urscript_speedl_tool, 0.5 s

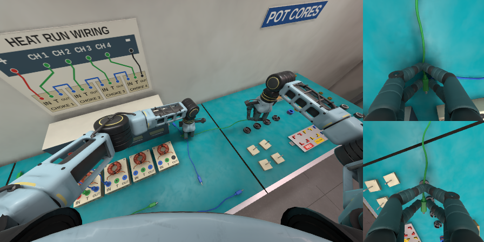R 372 495 396, 0 100 0, -10 0 99, 0, tips 19 -2 128, 19 6 131, -19 11 131, -19 -10 131. L 35 613 369, 0 100 0, 15 0 -99, 0, tips 19 3 131, 19 -6 132, -19 -6 130, -19 15 131. Base. Head 0 53. Camera 630, 0 80 60, 100 0 0

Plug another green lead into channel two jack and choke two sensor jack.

speedl(in_tool([0.202, 0.012, -0.003, -0.60, 0.24, 0.01]), a=5) # right
rq_move(255) # right
set_thumb([0.000, 0.000, 0.000]) # right
set_index([0.000, 0.000, 0.000]) # right
set_middle([0.000, 0.000, 0.000]) # right
set_ring([0.000, 0.000, 0.000]) # right
speedl(in_tool([-0.014, -0.016, -0.174, 0.05, 0.25, 0.39]), a=5) # left
rq_move(255) # left
set_thumb([0.000, 0.000, 0.000]) # left
set_index([0.000, 0.000, 0.000]) # left
set_middle([0.000, 0.000, 0.000]) # left
set_ring([0.000, 0.000, 0.000]) # left
set_base([0.000, 0.000, 0.000])
set_head([0.00, 0.00])
